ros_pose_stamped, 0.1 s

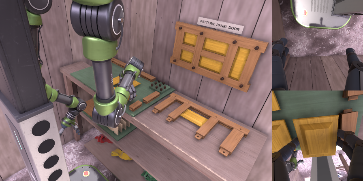R 418 2 914, 0 -3 -100, -3 -100 3, 78, tips 0 -48 145, 12 48 146, -12 47 147. L 110 221 619, -17 0 -98, -98 0 17, 126, tips 0 75 145, 12 -74 147, -12 -74 147. Base. Camera -263 -681 1574, 63 56 -54, 69 -73 5
right_pose: {position: {x: 0.4183, y: 0.0016, z: 0.9141}, orientation: {x: 1.000, y: -0.016, z: 0.000, w: 0.013}}
right_gripper: {position: 0.0780}
right_thumb: {thumb_x: 0.0000, thumb_y: -0.0476, thumb_z: 0.1452}
right_index: {index_x: 0.0115, index_y: 0.0475, index_z: 0.1465}
right_middle: {middle_x: -0.0115, middle_y: 0.0474, middle_z: 0.1465}
left_pose: {position: {x: 0.1096, y: 0.2208, z: 0.6185}, orientation: {x: 0.704, y: -0.705, z: -0.062, w: 0.062}}
left_gripper: {position: 0.1261}
left_thumb: {thumb_x: 0.0000, thumb_y: 0.0752, thumb_z: 0.1454}
left_index: {index_x: 0.0115, index_y: -0.0741, index_z: 0.1465}
left_middle: {middle_x: -0.0115, middle_y: -0.0741, middle_z: 0.1465}
base: {forward: 0.0000, left: 0.0000, turn_left: 0.000}

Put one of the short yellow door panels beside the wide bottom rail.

right_pose: {position: {x: 0.4173, y: -0.0526, z: 0.9375}, orientation: {x: 0.995, y: -0.099, z: -0.001, w: 0.013}}
right_gripper: {position: 0.0630}
right_thumb: {thumb_x: 0.0000, thumb_y: -0.0240, thumb_z: 0.1423}
right_index: {index_x: 0.0115, index_y: 0.0269, index_z: 0.1446}
right_middle: {middle_x: -0.0115, middle_y: 0.0278, middle_z: 0.1447}
base: {forward: 0.0001, left: -0.0002, turn_left: 0.000}
